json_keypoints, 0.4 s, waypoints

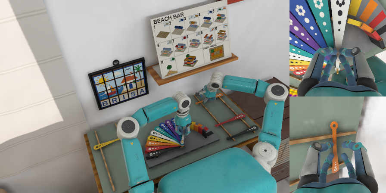R 604 -310 48, 43 0 -90, 64 -70 31, 32, tips 0 -23 124, 23 0 123, 0 23 123, -23 0 123. L 400 -50 76, -5 -2 -100, 19 -98 1, 12, tips 0 14 122, 11 0 121, 0 -12 122, -13 0 122. Base. Camera -361 352 1061, 73 -21 -64, -36 -93 -11
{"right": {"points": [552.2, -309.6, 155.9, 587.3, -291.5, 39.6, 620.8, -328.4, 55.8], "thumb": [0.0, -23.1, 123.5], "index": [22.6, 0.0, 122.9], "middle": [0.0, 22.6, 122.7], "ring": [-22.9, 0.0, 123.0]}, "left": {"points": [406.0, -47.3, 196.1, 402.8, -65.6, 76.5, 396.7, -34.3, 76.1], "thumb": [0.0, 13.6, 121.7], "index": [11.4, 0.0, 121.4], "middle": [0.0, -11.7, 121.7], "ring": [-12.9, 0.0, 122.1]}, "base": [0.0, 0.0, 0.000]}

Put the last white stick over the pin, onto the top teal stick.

{"right": {"points": [552.1, -309.6, 156.0, 587.2, -291.5, 39.6, 620.8, -328.4, 55.8], "thumb": [0.0, -22.5, 123.2], "index": [22.7, 0.0, 122.4], "middle": [0.0, 22.7, 122.6], "ring": [-23.1, 0.0, 123.1]}, "left": {"points": [406.2, -47.4, 196.5, 404.4, -72.4, 76.9, 395.6, -27.5, 76.4], "thumb": [0.0, 21.7, 123.2], "index": [20.9, 0.0, 122.9], "middle": [0.0, -21.2, 123.2], "ring": [-21.5, 0.0, 122.6]}}
